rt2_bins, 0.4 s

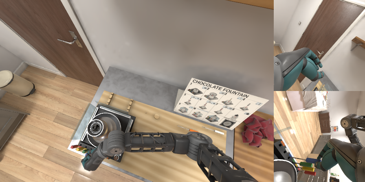R 133 241 218, 19 71 -68, -95 30 3, 2, tips 17 34 124, 16 58 126, 7 45 64, -10 42 57. L 158 490 467, 53 -77 -34, -82 -57 0, 14, tips 15 -32 124, 21 -61 125, 4 -61 125, -13 -61 122. Base. Head 0 68. Camera 217 0 869, 37 0 -93, 0 -100 0

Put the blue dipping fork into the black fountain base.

0 128 128 125 126 125 131 255 128 128 128 128 128 128 128 128 128 128 128 128 128 128 128 128 128 128 217 128 128 128 128 128 128 128 128 128 128 128 128 128 128 128 128 128
